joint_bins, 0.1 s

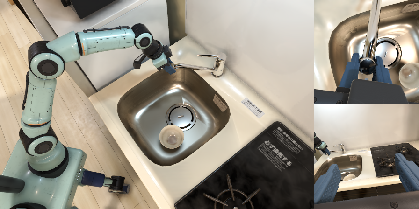R joints 35 -50 -10 135 71 84 72, 164 -195 1200, 73 67 -7, 68 -73 5, 94. L joints 47 12 14 78 -7 48 -17, 378 543 959, 39 14 -91, 34 -94 0, 27. Torso joints 258. Camera 485 13 1667, -17 44 -88, 98 16 -11

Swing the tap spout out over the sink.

128 128 128 128 128 128 128 255 118 127 126 132 116 127 152 56 128
